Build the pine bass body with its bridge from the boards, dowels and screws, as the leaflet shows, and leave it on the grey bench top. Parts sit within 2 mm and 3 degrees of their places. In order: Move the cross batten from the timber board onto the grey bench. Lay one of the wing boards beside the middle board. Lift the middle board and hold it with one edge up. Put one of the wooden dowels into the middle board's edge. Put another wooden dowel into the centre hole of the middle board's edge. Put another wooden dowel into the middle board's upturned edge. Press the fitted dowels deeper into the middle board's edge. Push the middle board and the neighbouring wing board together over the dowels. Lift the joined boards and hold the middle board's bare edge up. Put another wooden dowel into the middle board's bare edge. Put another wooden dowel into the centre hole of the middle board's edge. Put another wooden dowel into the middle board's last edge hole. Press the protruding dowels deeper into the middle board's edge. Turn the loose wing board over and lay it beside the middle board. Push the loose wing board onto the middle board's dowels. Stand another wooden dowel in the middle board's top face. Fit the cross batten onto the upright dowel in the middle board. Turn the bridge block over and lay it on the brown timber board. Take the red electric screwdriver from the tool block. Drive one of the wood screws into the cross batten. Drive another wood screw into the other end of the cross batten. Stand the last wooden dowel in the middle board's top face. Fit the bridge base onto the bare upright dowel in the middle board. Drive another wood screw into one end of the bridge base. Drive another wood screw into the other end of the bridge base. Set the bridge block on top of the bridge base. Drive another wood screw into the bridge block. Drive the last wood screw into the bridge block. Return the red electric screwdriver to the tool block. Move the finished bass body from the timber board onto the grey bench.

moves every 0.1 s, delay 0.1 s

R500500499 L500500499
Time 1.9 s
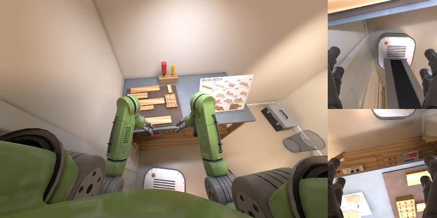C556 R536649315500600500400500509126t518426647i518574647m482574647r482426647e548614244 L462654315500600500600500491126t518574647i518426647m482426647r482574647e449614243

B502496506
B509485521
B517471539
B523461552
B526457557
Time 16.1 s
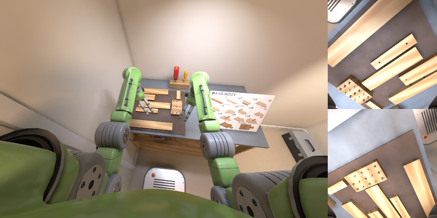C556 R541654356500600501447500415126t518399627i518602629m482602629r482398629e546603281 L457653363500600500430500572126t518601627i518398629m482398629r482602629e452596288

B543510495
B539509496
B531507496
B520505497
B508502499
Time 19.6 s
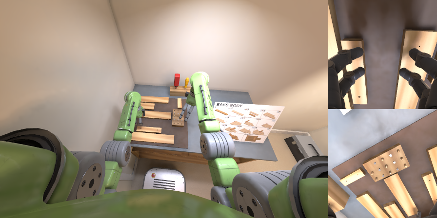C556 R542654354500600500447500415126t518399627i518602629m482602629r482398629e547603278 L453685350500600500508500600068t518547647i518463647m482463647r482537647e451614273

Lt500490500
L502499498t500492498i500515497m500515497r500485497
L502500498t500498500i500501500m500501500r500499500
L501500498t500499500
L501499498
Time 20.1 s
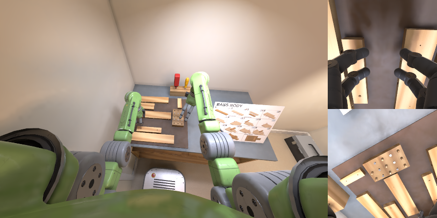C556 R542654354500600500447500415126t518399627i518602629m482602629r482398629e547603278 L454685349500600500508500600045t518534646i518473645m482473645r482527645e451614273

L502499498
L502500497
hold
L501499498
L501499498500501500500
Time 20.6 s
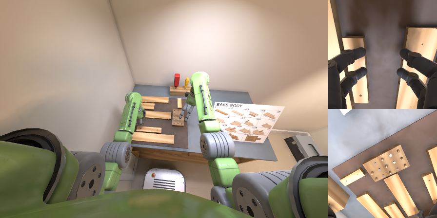C556 R542654354500600500447500415126t518399627i518602629m482602629r482398629e547603278 L454685349500600500508500600052t518534647i518467647m482467647r482533647e451614272

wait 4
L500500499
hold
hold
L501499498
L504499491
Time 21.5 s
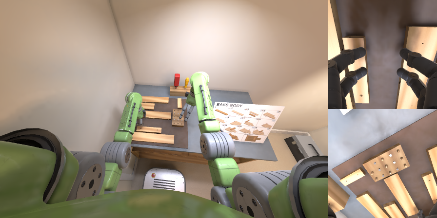C556 R542654354500600500447500415126t518399627i518602629m482602629r482398629e547603278 L455685349500600500509500600052t518534647i518467647m482467647r482533647e451614272

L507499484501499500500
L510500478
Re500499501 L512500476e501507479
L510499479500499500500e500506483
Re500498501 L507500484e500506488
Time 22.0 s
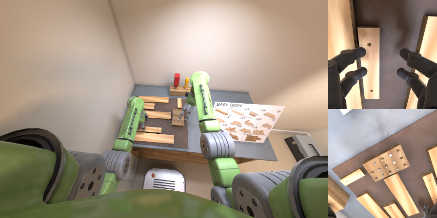C556 R542654354500600500447500415126t518399627i518602629m482602629r482398629e547602278 L459685340500600501508499600052t518534647i518467647m482467647r482533647e452615263

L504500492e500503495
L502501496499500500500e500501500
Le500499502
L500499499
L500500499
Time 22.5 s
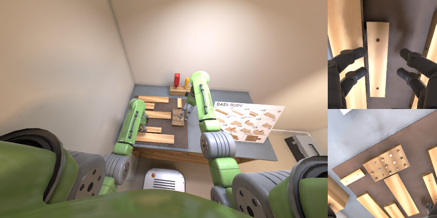C556 R542654354500600500447500415126t518399627i518602629m482602629r482398629e547601278 L461685336500600500507500600052t518534647i518467647m482467647r482533647e452616259

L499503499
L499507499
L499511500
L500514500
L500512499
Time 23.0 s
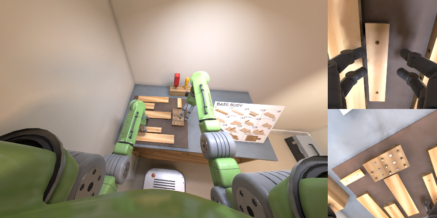C556 R542654354500600500447500415126t518399627i518602629m482602629r482398629e547601278 L460689337500600500507500600052t518534647i518467647m482467647r482533647e452617260

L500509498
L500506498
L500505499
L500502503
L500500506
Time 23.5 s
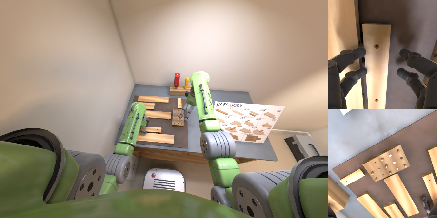C556 R542654354500600500447500415126t518399627i518602629m482602629r482398629e547601278 L460693337500600500507500600052t518534647i518466647m482466647r482533647e452619260

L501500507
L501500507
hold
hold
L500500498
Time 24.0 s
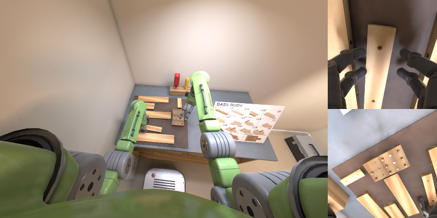C556 R542654354500600500447500415126t518399627i518602629m482602629r482398629e547601278 L461693340500600500507500600052t518534647i518466647m482466647r482533647e452619264

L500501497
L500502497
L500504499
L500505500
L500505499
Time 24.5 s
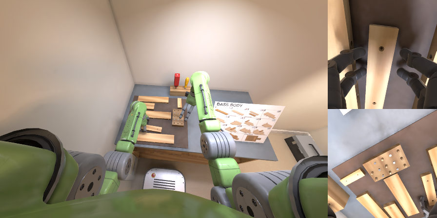C556 R542654354500600500447500415126t518399627i518602629m482602629r482398629e547601278 L461695339500600500507500600052t518534647i518466647m482466647r482533647e452620263

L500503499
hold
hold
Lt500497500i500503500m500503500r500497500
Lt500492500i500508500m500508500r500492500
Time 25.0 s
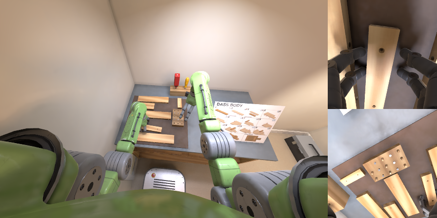C556 R542654354500600500447500415126t518399627i518602629m482602629r482398629e547601278 L461696339500600500507500600052t518534647i518466647m482466647r482533647e452620263

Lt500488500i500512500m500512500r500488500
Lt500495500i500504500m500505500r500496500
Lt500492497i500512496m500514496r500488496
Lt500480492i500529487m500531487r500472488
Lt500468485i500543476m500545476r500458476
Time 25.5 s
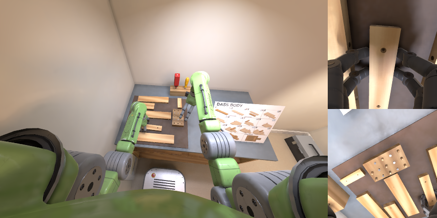C556 R542654354500600500447500415126t518399627i518602629m482602629r482398629e547601278 L461696339500600500507500600035t518526646i518475646m482473646r482524646e452620263

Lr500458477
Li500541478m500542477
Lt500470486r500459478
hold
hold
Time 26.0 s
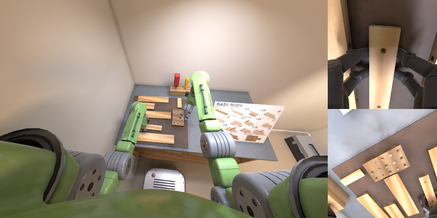C556 R542654354500600500447500415126t518399627i518602629m482602629r482398629e547601278 L461696339500600500507500600033t519525645i518476645m482475646r482523645e452620263

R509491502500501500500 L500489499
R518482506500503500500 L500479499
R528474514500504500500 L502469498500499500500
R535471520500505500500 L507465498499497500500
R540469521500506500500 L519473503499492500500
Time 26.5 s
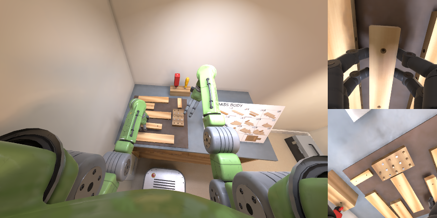C556 R550646359500600500443499418126t518399627i518602629m482602629r482398629e549597282 L461686339500600501506499600033t519525645i518476645m482475646r482523645e452618262

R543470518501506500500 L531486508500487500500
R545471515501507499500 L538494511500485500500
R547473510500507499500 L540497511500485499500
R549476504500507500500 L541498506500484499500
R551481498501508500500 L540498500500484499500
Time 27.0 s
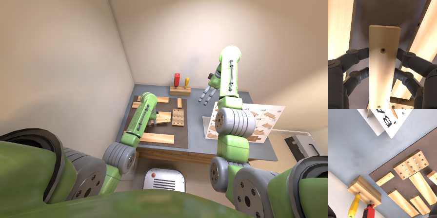C556 R574631367499600499433499425126t518399627i518602629m482602629r482398629e558585293 L479681344500600500481500598033t519525645i518476645m482475646r482523645e456613269

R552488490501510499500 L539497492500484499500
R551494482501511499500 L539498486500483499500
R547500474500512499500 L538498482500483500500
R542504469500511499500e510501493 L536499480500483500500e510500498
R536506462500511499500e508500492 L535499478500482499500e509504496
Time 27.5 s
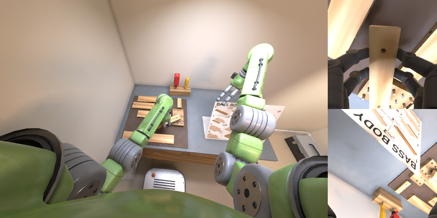C556 R601627360499600500420499440126t518399627i518602629m482602629r482398629e570582292 L500680339499600500452499588033t519525645i518476645m482475646r482523645e462611271

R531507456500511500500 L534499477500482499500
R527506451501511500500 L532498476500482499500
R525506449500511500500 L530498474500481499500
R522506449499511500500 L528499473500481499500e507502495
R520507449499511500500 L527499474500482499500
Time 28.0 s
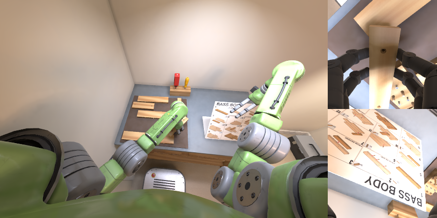C556 R618631336499600501410500457126t518399627i518602629m482602629r482398629e573585276 L518680326499600500425499566033t519525645i518476645m482475646r482523645e467610269

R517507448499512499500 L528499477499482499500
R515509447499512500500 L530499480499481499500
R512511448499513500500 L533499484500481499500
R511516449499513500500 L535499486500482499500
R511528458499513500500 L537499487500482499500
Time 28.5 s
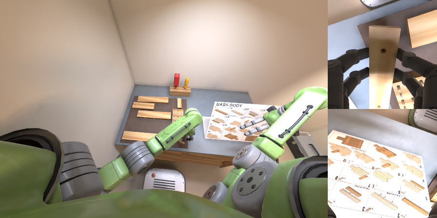C556 R627637309500600501402500479126t518399627i518602629m482602629r482398629e572599262 L535680316499600500407499537033t519525645i518476645m482475646r482523645e473610268

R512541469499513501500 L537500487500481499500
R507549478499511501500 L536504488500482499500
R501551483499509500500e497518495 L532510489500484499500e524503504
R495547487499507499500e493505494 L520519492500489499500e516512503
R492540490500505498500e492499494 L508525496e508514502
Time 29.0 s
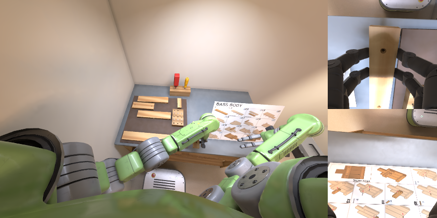C556 R630660295498600500400498499126t518399627i518602629m482602629r482397629e568611254 L553683310499600500400499506033t519525645i518476645m482475646r482523645e487607272

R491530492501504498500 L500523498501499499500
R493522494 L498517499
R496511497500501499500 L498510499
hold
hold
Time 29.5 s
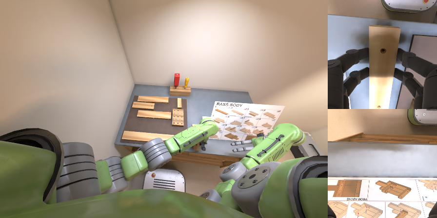C556 R629672293500600500400500504126t518399627i518602629m482602629r482397629e564614251 L555693310500600500400500504033t519525645i518476645m482475646r482523645e490612272

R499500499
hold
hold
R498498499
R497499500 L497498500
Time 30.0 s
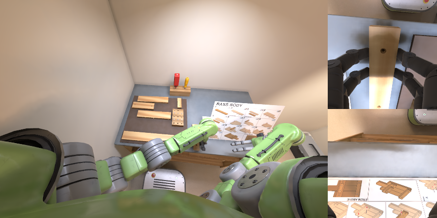C556 R628673293500600500400500504126t518399627i518602629m482602629r482397629e564614251 L555693310500600500400500504033t519525645i518476645m482475646r482523645e490612272

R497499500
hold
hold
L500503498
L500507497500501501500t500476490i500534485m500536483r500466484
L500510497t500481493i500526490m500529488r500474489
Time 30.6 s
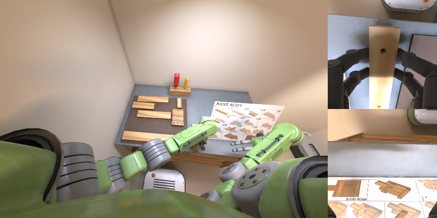C556 R628673293500600500400500504126t518399627i518602629m482602629r482397629e563614251 L555693310500600500400500504033t519525645i518476645m482475646r482523645e489612272

L500511498501501500500t500485495i500522493m500524491r500478492
L499510499t500487496i500518495m500520493r500482494
L499506499t500489497i501515496m501518494r501484495
L499502499t500490497i501514496m501516495r501486496
L498501499t500491498i501512497m501514496r501488497
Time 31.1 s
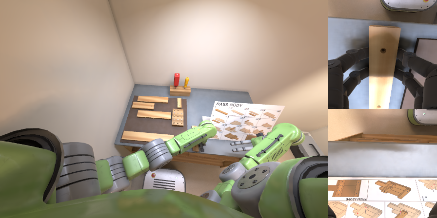C556 R628673293500600500400500504126t518399627i518602629m482602629r482397629e563614251 L555698309499600501400499505034t519526646i518475646m482474646r482524646e491614272

Lt500492498i501511497m501513496r501489497
hold
Lt500494498i500508498m500509497r500492498
Lt500498499i500503499m500503499r500497499
Lt500501500i500499500m500499500r500501500
Lt500501500i500499500m500499500r500501500
Lt500502500i500499500m500499500r500502500
Lt500502500i500498500m500498500r500502500
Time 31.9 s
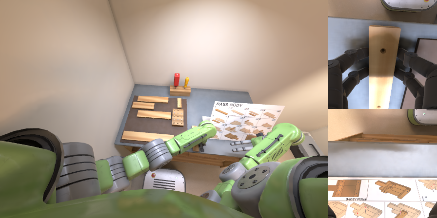C556 R628673293500600500400500504126t518399627i518602629m482602629r482397629e563614251 L555699309499600501400499505038t519528646i518473646m482472646r482526646e491614273

Lt500504500i500497500m500497500r500503500
Lt500502500i500496500m500497500r500503500
Lm500497500
Li500497500
Lm500499500
L500497499
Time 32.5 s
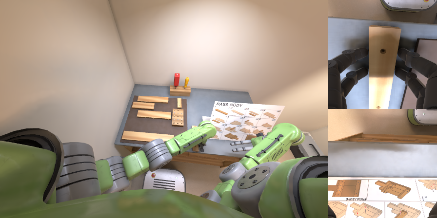C556 R628673293500600500400500504126t518399627i518602629m482602629r482397629e563614251 L555699309499600501400499505045t519531646i518469646m482468646r482530646e491614272

L500494499
L499488499t500501500r500502500
L499481499i500499501m500500501
L499476499t500501501
L497475501r500501501
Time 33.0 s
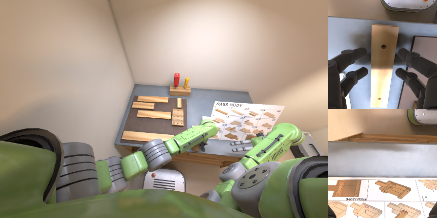C556 R628673293500600500400500504126t518399627i518602629m482602629r482397629e563614251 L555693309499600501400499505048t519531646i518468646m482468646r482531646e490612272

L491479507499495500500
L482484514499488500500
L471486523500480500500
L462486530500474501500
L458490533500470500500t500501500
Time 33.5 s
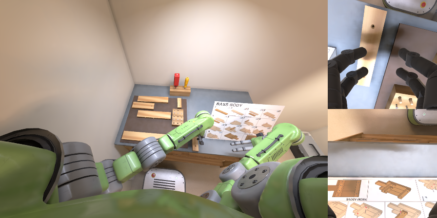C556 R628673293500600500400500504126t518399627i518602629m482602629r482397629e563614251 L546683317500600500401500484048t519532647i518468646m482468647r482532647e484609273

L457495534500468500500
L457499534500467500500
L457500534500467501500
L457500534500467501500
L457499535501467500500
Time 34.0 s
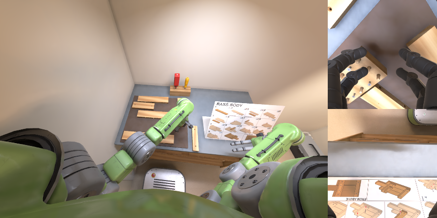C556 R628673293500600500400500504126t518399627i518602629m482602629r482397629e564614251 L523682335500600499428499431049t519533647i518468646m482468647r482532647e475607277

L457499535501467500500
Re500499500 L457499534501468501500e489505514
Re500498500 L457500534501469501500e489506516
L457502533501473500500
L462504530501482500500
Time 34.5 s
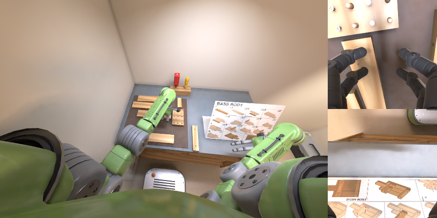C556 R628671293500600500400500504126t518399627i518602629m482602629r482397629e564612250 L500681354500600499480499402049t519533647i518468646m482468647r482532647e468607284

L467506526500491500500
L475506520
L481505514
L490502506
L496500501
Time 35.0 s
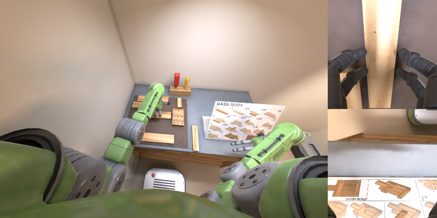C556 R628672293500600500400500504126t518399627i518602629m482602629r482397629e564612250 L486684365500600499492499400049t519533647i518468646m482468647r482532647e464607293

hold
hold
hold
hold
L500500500
hold
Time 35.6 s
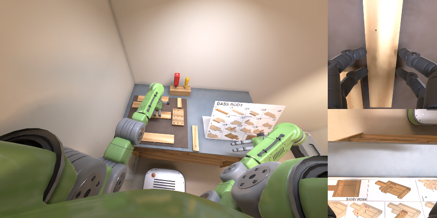C556 R628672293500600500400500504126t518399627i518602629m482602629r482397629e564612250 L486684366500600499492499400049t519533647i518468646m482468647r482532647e464607293

L500499499
hold
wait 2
Lt500505500i500495500m500494500r500506500
Lt500511500i500489500m500489500r500511500
Lt500512500i500487500m500487500r500513500
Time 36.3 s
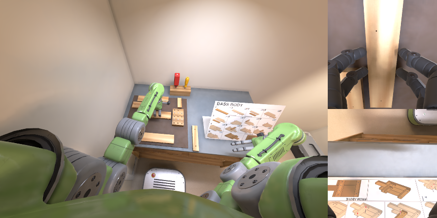C556 R628672293500600500400500504126t518399627i518602629m482602629r482397629e564612250 L486684366500600499492499400051t519534647i518467647m482467647r482533647e464607294

hold
hold
hold
hold
hold
L499504499
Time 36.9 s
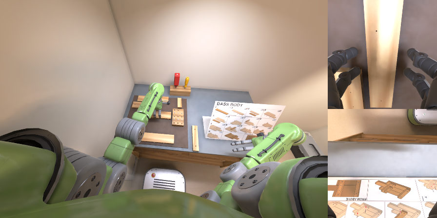C556 R628672293500600500400500504126t518399627i518602629m482602629r482397629e564612250 L486684366500600499492499400075t519545647i518454647m482455647r482545647e464607294

L498509499501499500500
L497514499
L498517499
L499517499
L499514499
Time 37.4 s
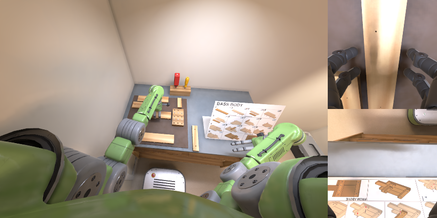C556 R628672293500600500400500504126t518399627i518602629m482602629r482397629e564612250 L486690366500600500493500400075t519545647i518454647m482455647r482545647e464609294

L499511499
L499508499
hold
hold
hold
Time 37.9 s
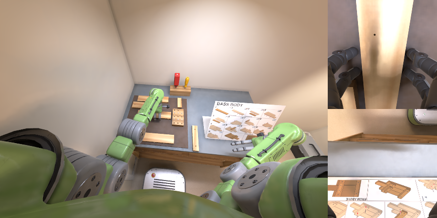C556 R628672293500600500400500504126t518399627i518602629m482602629r482397629e564612250 L486695366500600500493500400075t519545647i518454647m482455647r482545647e464611295

hold
Lt500497500i500503500m500503500r500498500
Lt500492500i500509500m500508500r500492500
Lt500488500i500512500m500512500r500488500
Lt500494500i500506500m500506500r500493500
Lt500492498i500512498m500512498r500488498
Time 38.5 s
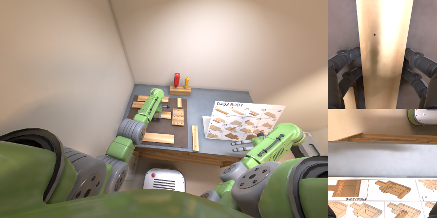C556 R628672293500600500400500504126t518399627i518602629m482602629r482397629e564612250 L486695366500600500493500400060t519538647i518462647m482462647r482538647e464611295

Lt500479495i500531492m500531492r500471492
Lt500467489i500547482m500547481r500455482
Lt500465488i500548480m500548480r500453481
hold
hold
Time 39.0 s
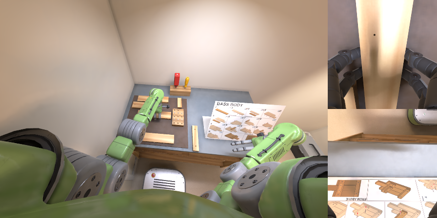C556 R628672293500600500400500504126t518399627i518602629m482602629r482397629e564612250 L486695366500600500493500400056t519536646i518464646m482464646r482536646e464611294

Lt500466488
Lr500454481
hold
hold
L499487498
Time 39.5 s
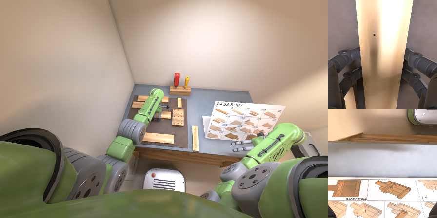C556 R628672293500600500400500504126t518399627i518602629m482602629r482397629e564612250 L486695366500600500493500400056t519536646i518464646m482464646r482536646e464611295

L498477496
L492475484
L486480469
L482487459
Re500499501 L480493456499501501500e486506458
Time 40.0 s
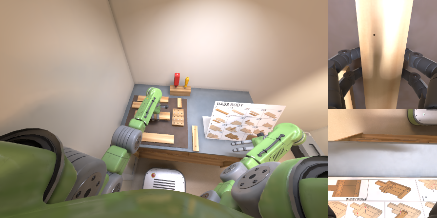C556 R628672292500600500400500504126t518399627i518602629m482602629r482397629e564612250 L482685357500600501493501400056t519536646i518464646m482464646r482536646e461609285

L481499459
L485503466
L490510479499500500500
L495514490
L498510497
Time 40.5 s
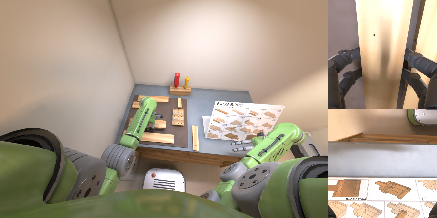C556 R628672293500600500400500504126t518399627i518602629m482602629r482397629e564612251 L475688341500600500492500400056t519536646i518464646m482464646r482536646e455612268

hold
hold
hold
hold
hold
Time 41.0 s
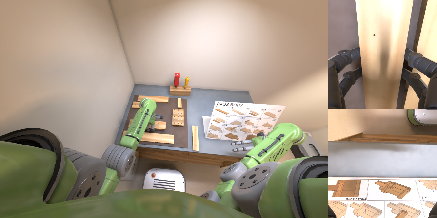C556 R628672293500600500400500504126t518399627i518602629m482602629r482397629e564612250 L475689340500600500492500400056t519536646i518464646m482464646r482536646e455613267

L500503499t499473492i500539486m500539486r500462487
L500508499t499479495i500532491m500532491r500470492
L500510499t500483496i500526493m500526493r500475494
L500510499t500485498i500523495m500523495r500479496
L500509499t500487498i500520496m500520496r500482497
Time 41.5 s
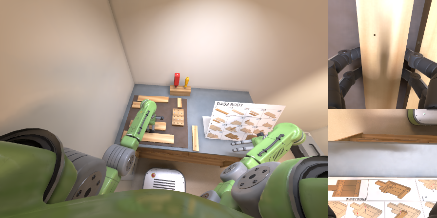C556 R628672293500600500400500504126t518399627i518602629m482602629r482397629e564612250 L475693340500600500492500400057t518537646i518464646m482463646r482537646e455614267

L499507499t500488498i500517497m500517497r500483497
Lt500489498i500515497m500516497r500484497
Lt500490498m500514497r500485497
Li500514498m500514498r500486498
Lt500491499i500513498m500514498r500487498
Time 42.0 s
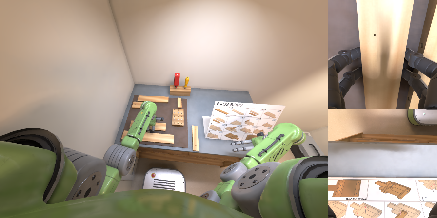C556 R628672293500600500400500504126t518399627i518602629m482602629r482397629e564612251 L475695340500600500492500400058t519537646i518463646m482463646r482537647e455615268

Rt500501501i500499501m500499501r500501501 L499501499t500492499i500512498m500512498r500489498
Rt500507506i500492505m500492505r500508505 Lt500496499i500505499m500505499r500495499
Rt500512510i500487508m500487508r500514508 Lt500500499i500499500m500499500r500499500
Rt500511510i500488508m500488508 Lt500501500m500499500r500501500
Rt500512509i500489507m500489507r500510506 Lt500502500i500499500m500499500r500502500
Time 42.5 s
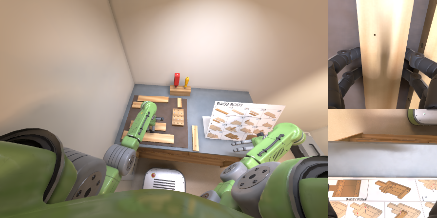C556 R628672293500600500400500504126t518408634i518593635m482593635r482408635e564612251 L475695341500600500492500400061t519539646i518462646m482462646r482538646e455615268

Rt500513508i500489507m500489507r500511508 Lt500502500i500498500m500498500r500502500
Rt500514508i500486508m500486508r500511507 Lt500504500i500496500m500496500r500504500
Ri500488507m500488507r500512507 Lt500504500i500495500m500494500r500506500
Rt500507503i500489505m500489505r500512505 Li500495500m500493500r500507500
Rt500506501i500490502m500490502r500510503
